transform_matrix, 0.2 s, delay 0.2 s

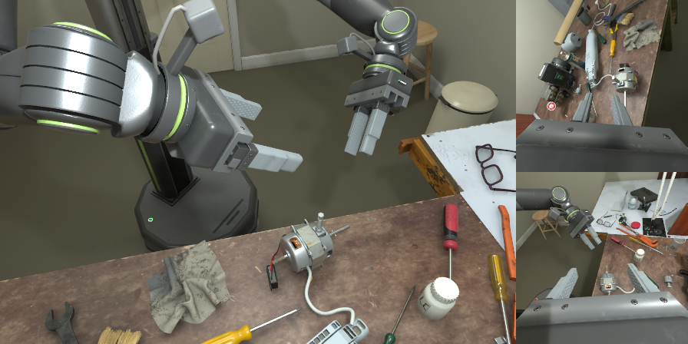R 598 -321 355, 36 70 -61, 87 -49 -5, 88. L 658 -137 216, 12 -80 -58, -67 37 -65, 33. Camera 769 -574 620, -41 54 -73, 83 56 -5
right matrix: 0.337 0.872 0.356 0.598 0.517 -0.487 0.704 -0.321 0.787 -0.054 -0.615 0.355; gripper: 0.088
left matrix: -0.732 -0.671 0.122 0.658 -0.469 0.365 -0.804 -0.137 0.495 -0.645 -0.582 0.216; gripper: 0.033

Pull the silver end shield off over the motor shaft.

right matrix: 0.337 0.871 0.356 0.598 0.517 -0.488 0.704 -0.321 0.787 -0.053 -0.615 0.335
left matrix: -0.731 -0.671 0.122 0.656 -0.469 0.365 -0.804 -0.137 0.495 -0.645 -0.582 0.218
